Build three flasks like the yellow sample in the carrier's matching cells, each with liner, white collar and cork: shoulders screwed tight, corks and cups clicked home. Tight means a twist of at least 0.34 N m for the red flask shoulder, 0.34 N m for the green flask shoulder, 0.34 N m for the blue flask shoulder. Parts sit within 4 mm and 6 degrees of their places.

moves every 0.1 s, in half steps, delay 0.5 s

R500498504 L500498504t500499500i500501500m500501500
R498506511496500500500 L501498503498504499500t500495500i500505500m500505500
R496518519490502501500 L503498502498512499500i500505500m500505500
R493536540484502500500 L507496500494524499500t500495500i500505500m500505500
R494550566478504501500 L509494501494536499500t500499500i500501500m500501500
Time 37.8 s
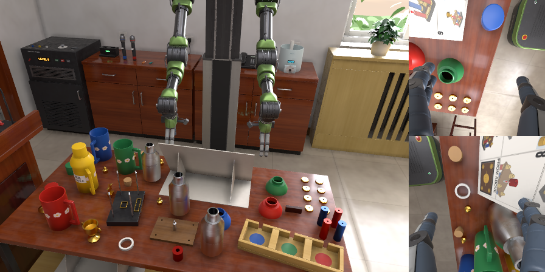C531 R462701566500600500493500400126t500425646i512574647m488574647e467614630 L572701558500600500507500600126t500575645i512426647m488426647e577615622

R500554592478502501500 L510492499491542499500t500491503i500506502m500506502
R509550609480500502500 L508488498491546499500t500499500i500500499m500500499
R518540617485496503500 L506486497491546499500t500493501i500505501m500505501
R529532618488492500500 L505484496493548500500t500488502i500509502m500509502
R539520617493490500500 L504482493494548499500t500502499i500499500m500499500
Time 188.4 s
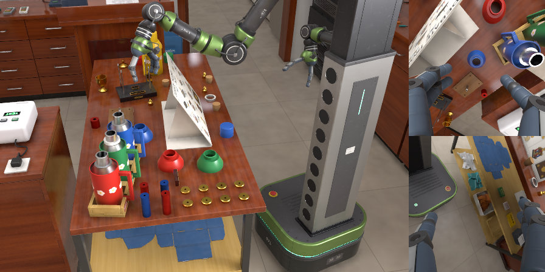C535 R619740729445570454418444513126t500425646i512574647m488574647e681679685 L442679615500600500435500424078t500548646i512453646m488453646e529664636

R506492489498484510500
R505496493
R503498497
hold
hold
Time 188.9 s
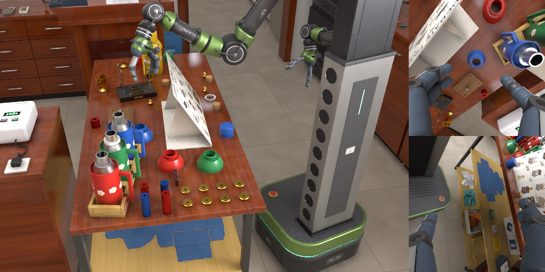C535 R619736722449558436429430494126t500425646i512574647m488574647e682679684 L442679615500600500435500424078t500548646i512453646m488453646e529664636

hold
hold
R503498497
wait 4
R503500500 B502497500
B507488500
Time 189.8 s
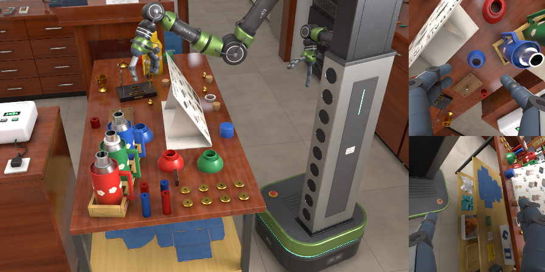C535 R620735720451555432432427490126t500425646i512574647m488574647e682679684 L442679615500600500435500424078t500548646i512453646m488453646e529664636

B514474499
B522461499
B527452499
B530447499
B530447498
B528451498
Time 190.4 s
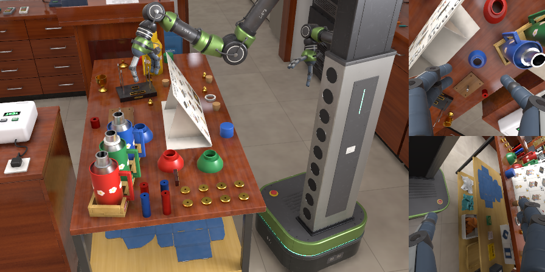C535 R621735722451555433432427489126t500425646i512574647m488574647e683679686 L443680617501600500435501424078t500548646i512453646m488453646e530664638

B523459499
B517470499
B509484499
hold
L496504493
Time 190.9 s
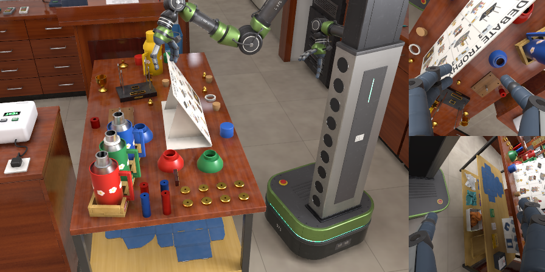C535 R640735747450554432433427490126t500425646i512574647m488574647e699679707 L462679643500600499435500424078t500548646i512453646m488453646e547664660

hold
hold
hold
hold
hold
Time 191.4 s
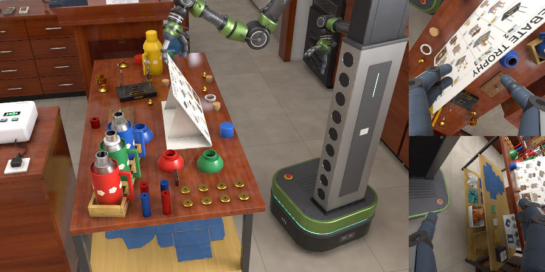C535 R648735756450555433433427490126t500425646i512574647m488574647e709679719 L469679652500600500434500425078t500548646i512453646m488453646e556664673

hold
hold
hold
hold
hold
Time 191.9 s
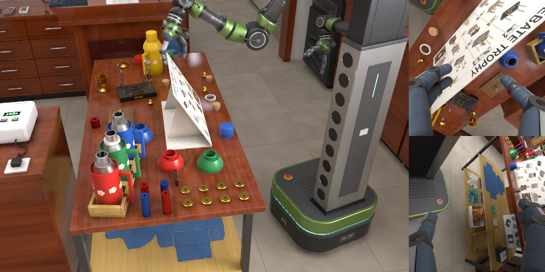C535 R647735756450555433432427490126t500425646i512574647m488574647e708679719 L468679652500600500434500425078t500548646i512453646m488453646e555664673

L516488518500496500500
L529486536500494500500
L545504561500488500500
L558530579500484500500
L567552595500482500500
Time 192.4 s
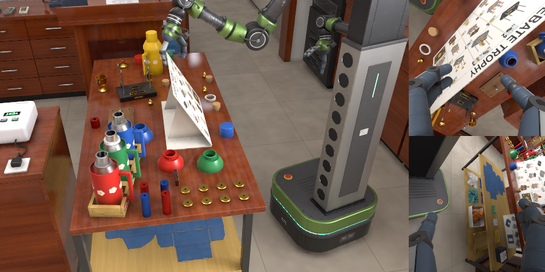C535 R647735755450555433432427490126t500425646i512574647m488574647e708679719 L468679652500600500434500425078t500548646i512453646m488453646e555664672

L571560600500482500500
L571562600500482500500
L571562600500482500500
L570562598502482499500
L571564600502482499500
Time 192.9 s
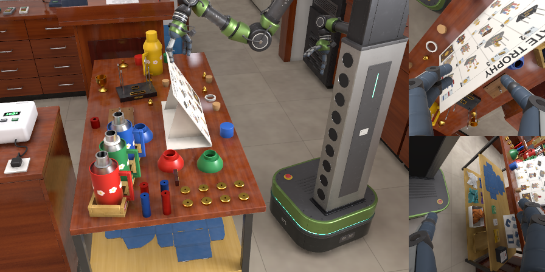C535 R647735755450555433432427490126t500425646i512574647m488574647e708679719 L475681662500600500440500420078t500548646i512453646m488453646e559667676

L570564598502482499500
L570568598500482500500
L566574591500482500500
L561586585500484500500
L552600572502486499500
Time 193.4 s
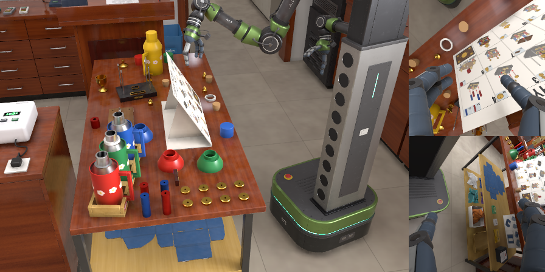C535 R647735756450555433432427490126t500425646i512574647m488574647e708679719 L489694682500600500450500413078t500548646i512453646m488453646e574673683

L544612560503488500500
L532622543
L522628528501494502500
L513632515
L508628506
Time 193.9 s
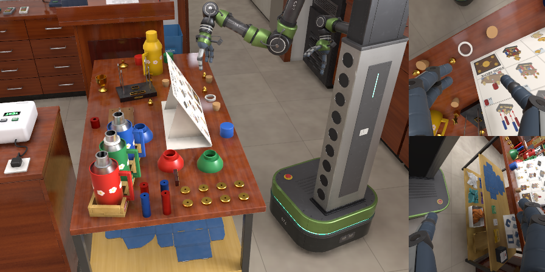C535 R647735756450555433432427490126t500425646i512574647m488574647e708679719 L502709702500600499462499408078t500548646i512453646m488453646e585676686

L504608499
L503580497
L503548497
hold
hold
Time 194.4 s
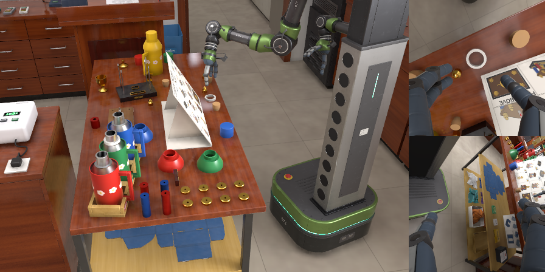C535 R647735756450555433432427490126t500425646i512574647m488574647e708679719 L507735709500600499466499406078t500548646i512453646m488453646e589677686

hold
hold
L500512500
L500526500502500499500
L500538500
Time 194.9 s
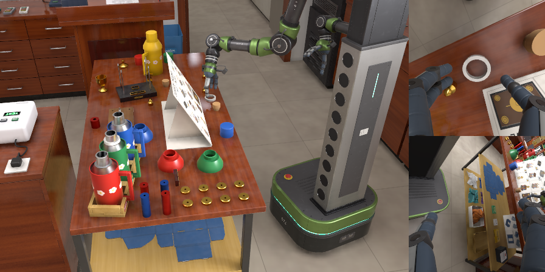C535 R647735756450555433432427490126t500425646i512574647m488574647e708679719 L507749709500600500466500406078t500548646i512453646m488453646e589677686

L502540499
L502534499
L502526499
L502514499
hold
hold
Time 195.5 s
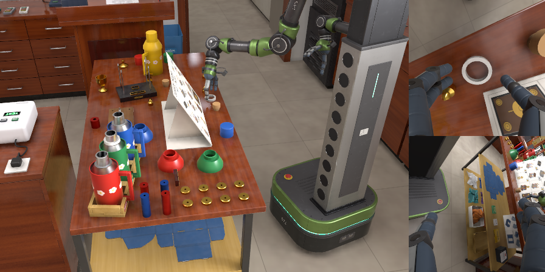C535 R647735756450555433432427490126t500425646i512574647m488574647e708679719 L507752709500600500466500406078t500548646i512453646m488453646e588676687

hold
L502500499t500496500i500505500m500505500
L502498499t500495500
Lm500506500
Lt500495500i500505500m500505500
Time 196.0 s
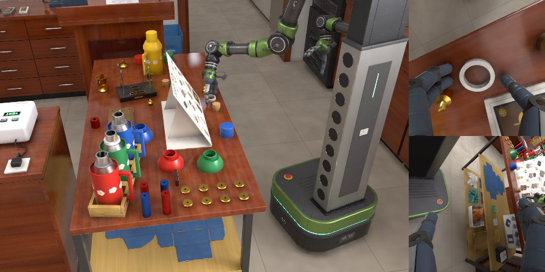C535 R647735756450555433432427490126t500425646i512574647m488574647e708679719 L507757709500600500466500406078t500548646i512453646m488453646e586676688

Lt500495500i500505500m500505500
Lt500495500i500505500m500505500
Lt500495500i500505500m500505500
Lt500495500i500505500m500505500
Lt500495500i500505500m500505500
Lt500495500i500505500m500505500
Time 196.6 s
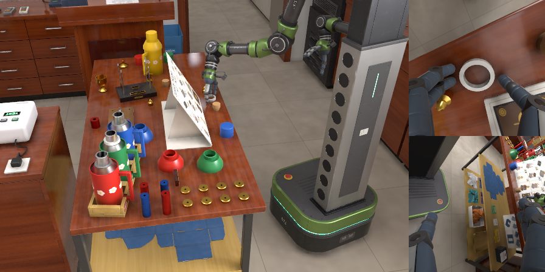C535 R647735756450555433432427490126t500425646i512574647m488574647e708679719 L507757709500600500466500406068t500543645i512458646m488459646e586676688

Lt500495500i500505500m500505500
L502500499t500499500i500505500m500505500
Lt500494499m500504500
Lt500481495i500513497m500513497
Lt500469490i500522494m500522494
